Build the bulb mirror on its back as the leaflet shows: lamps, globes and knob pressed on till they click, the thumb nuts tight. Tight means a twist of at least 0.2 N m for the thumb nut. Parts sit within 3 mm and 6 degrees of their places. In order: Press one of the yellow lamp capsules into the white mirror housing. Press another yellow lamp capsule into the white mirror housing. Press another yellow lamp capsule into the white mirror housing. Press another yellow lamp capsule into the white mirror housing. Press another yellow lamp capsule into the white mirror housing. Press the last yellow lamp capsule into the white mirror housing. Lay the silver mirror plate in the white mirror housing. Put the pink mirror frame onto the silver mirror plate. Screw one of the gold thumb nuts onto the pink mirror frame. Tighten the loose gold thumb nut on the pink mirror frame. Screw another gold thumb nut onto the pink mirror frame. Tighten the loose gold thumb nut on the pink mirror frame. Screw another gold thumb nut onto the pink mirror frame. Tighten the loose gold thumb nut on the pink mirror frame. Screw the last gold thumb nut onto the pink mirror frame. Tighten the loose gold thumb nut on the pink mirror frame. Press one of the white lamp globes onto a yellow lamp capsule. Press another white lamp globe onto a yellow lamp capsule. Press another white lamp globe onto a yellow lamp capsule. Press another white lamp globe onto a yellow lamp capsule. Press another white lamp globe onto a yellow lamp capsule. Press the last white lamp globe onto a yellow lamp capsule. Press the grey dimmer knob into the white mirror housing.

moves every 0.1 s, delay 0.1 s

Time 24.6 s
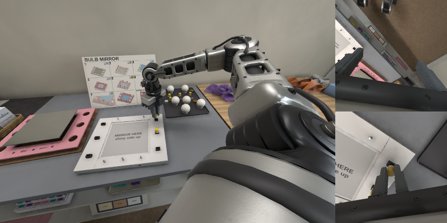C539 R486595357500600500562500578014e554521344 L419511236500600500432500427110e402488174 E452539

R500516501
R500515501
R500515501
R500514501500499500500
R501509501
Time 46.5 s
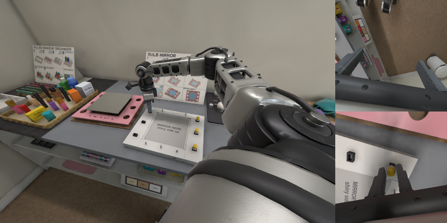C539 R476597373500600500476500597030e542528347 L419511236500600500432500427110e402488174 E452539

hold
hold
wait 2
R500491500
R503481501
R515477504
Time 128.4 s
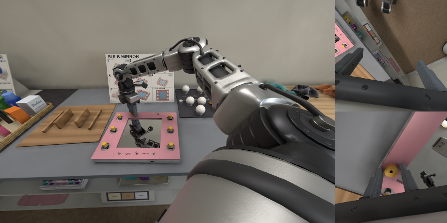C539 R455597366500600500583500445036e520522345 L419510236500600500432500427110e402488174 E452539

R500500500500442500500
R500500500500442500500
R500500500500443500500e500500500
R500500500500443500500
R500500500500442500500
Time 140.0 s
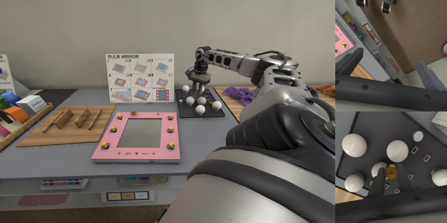C539 R539586393500600501420500561024e579531332 L419510236500600500432500427110e402488174 E452539

R460501460499469500500
R460501459499469500500
R460502459498469500500
R459502460498469500500
R460501460499470500500e486491508
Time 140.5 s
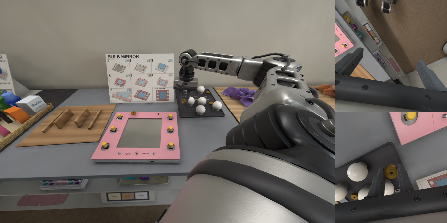C539 R515586370501600501400501502024e577530334 L419510236500600500432500427110e402487174 E452539

R460501460499470501500e482490510
R460500460499470501500e480488511
R461501461499470500500
R461500461499470500500
R461501460499469500500
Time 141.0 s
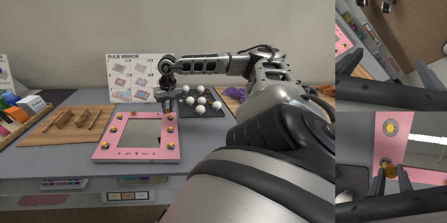C539 R494586349501600500414501449024e565524340 L419510236500600500432500427110e402488174 E452539

R461500461500469500500
R460500461500470501500e458487510
R460500461499470501500e453485507
R461500461499470500500e451490505
R461500461500470500500e449493502
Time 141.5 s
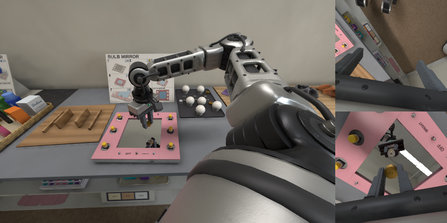C539 R475586330501600500450501413024e541518345 L419510236500600500432500427110e402488174 E452539

R461501461500470500500e448494498
R461501462499471501500e449496494
R464504465499473501500e453500492
R477510476500482500500
R489515489500491500500
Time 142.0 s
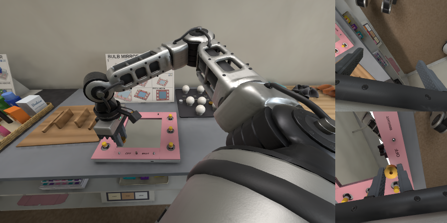C539 R455588311501600500501500400024e516517343 L419510236500600500432500427110e402487174 E452539

R496511497
hold
hold
hold
hold
hold
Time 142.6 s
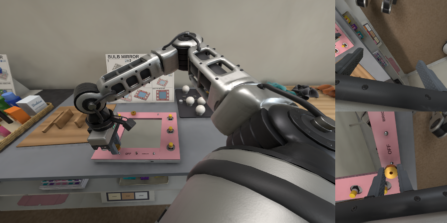C539 R453591309501600500505500400024e514518342 L419510236500600500432500427110e402488174 E452539

hold
R501500501
hold
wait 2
R500503499500495500500
R500507499500490500500
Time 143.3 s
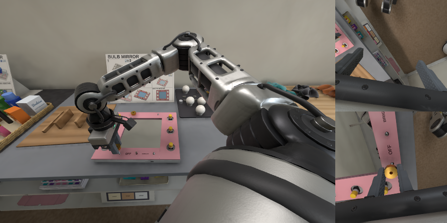C539 R454592309501600500509500400024e515518343 L419510236500600500432500427110e402488174 E452539

R500510499500490500500
R500510499500492500500
R500510499500495500500
R500509500
R500505500
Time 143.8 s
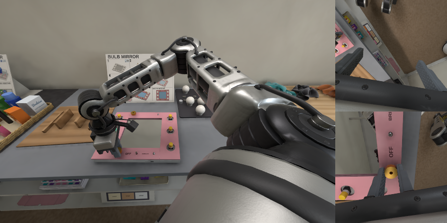C539 R454597309501600500520500402024e513521343 L419510236500600500432500427110e402488174 E452539

R500502500
hold
hold
R500500500500524500500
R500499500500547500500e499497499
R500499500500556500500
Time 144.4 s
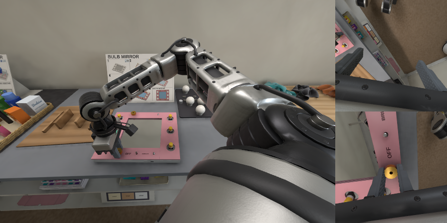C539 R454597309501600500486500401024e513521343 L419510236500600500432500427110e402488174 E452539

R500499500500557500500
R500499500500558500500e499497499
R500499500500558500500
R500499500500557500500
R500499500500557500500e500495499
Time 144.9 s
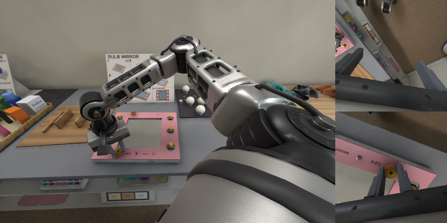C539 R454597309500600500407500463024e513520343 L419510236500600500432500427110e402488174 E452539

R500499500500558500500
R500499500501558500500
R500499500501557500500
R500499500500557500500e500494499
R500499500500558500500
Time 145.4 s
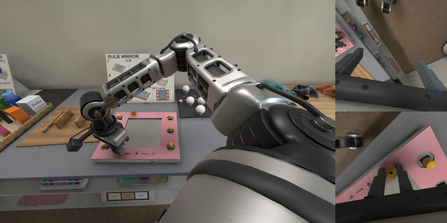C539 R454597309500600499429500570024e513518342 L419510236500600500432500427110e402488174 E452539

R500499500500558500500
R500499500500557500500
R500499500500557500500
R500499500500558500500e498494498
R500499500500558500500
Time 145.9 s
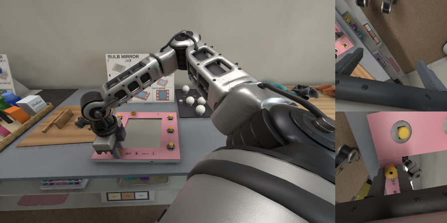C539 R454597309499600500516500599024e513517342 L419510236500600500432500427110e402488174 E452539

R500499500500558499500
R500499500500558499500
R500499500500557500500e499494498
R500499500501557500500
R500499500501558499500
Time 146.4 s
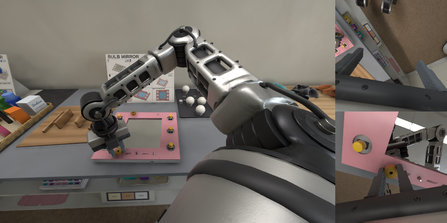C539 R454597309500600500594500534024e512514341 L419510236500600500432500427110e402488174 E452539

R500499500500558500500
R500499500500557500500e498493497
R500498500500553500500
R500498500500534500500
R500498500500513500500
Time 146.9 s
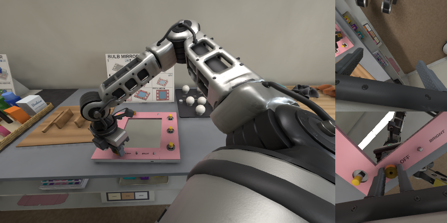C539 R454597309500600500584500446024e511512340 L419510236500600500432500427110e402487174 E452539

hold
hold
R500500500
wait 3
R500500500500500500511
hold
R500500500500499500500
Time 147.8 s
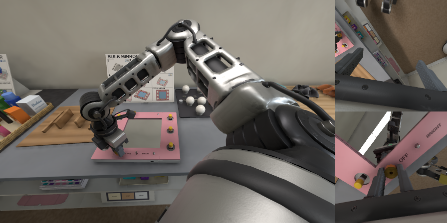C539 R453597309500600500583500444035e511512340 L419510236500600500432500427110e402487174 E452539

R501500500500481500500
R501499500500459500500
R500499500500446500500
R500499500500443500500
R500500500500442500500e501502501
